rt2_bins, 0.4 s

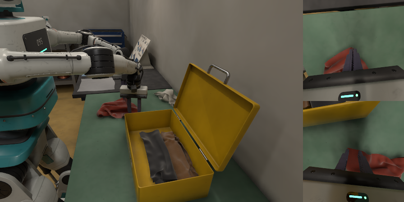R 477 87 14, 0 0 -100, -97 25 0, 34. L 440 295 34, 0 0 -100, 99 11 0, 3. Base. Camera 398 -687 511, 19 87 -46, 98 -20 3

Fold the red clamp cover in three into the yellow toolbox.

0 128 128 126 128 128 128 193 128 128 128 128 128 128 255 128 128 128
